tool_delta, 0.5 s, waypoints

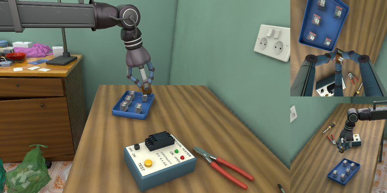R 11 263 665, 28 95 13, 92 -22 -32, 21, tips 0 -18 144, 16 9 145, -16 9 145. Camera 405, 2 42 91, 100 -4 0

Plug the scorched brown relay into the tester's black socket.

R455528475486520579498t500526484i463482469m536483471
